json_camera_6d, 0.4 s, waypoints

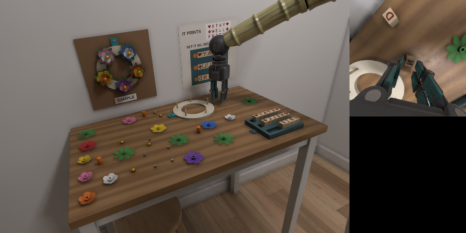R 209 -96 1034, 9 88 46, 81 20 -54, 31. Base. Camera 1235, -9 -88 -46
{"arm": {"position": [0.209, -0.096, 1.034], "rotation": [0.573, -0.426, 0.700, 0.814, 0.202, -0.544], "gripper": 0.031}, "base": [0.000, 0.000, 0.000]}

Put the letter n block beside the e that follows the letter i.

{"arm": {"position": [0.209, -0.089, 1.036], "rotation": [0.573, -0.427, 0.699, 0.814, 0.203, -0.543], "gripper": 0.031}, "base": [0.000, 0.000, 0.000]}
